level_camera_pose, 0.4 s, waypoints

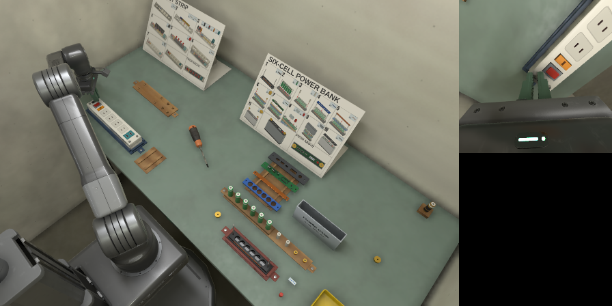R -558 1066 972, 0 100 0, 5 0 -100, 8. Base. Camera 1944, 1 84 54, 100 -1 0
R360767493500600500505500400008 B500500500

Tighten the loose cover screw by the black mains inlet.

R360767493500600500426500433023
